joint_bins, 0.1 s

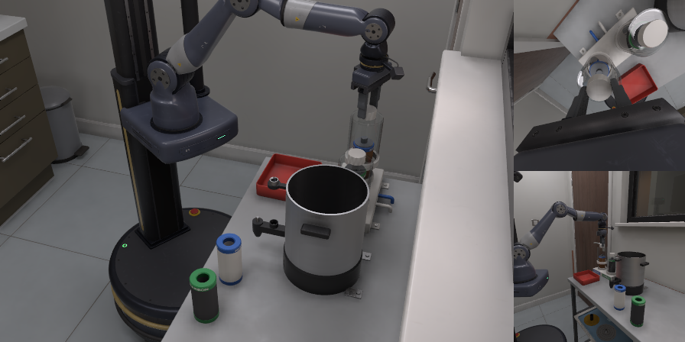R joints -28 50 41 0 89 -162, 588 278 251, 0 -1 -100, 17 -98 1, 43. Torso joints 497. Base. Camera 1400 -700 957, -65 49 -59, 61 79 -1

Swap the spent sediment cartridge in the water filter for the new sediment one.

128 128 114 128 142 141 77 128 128 128 128
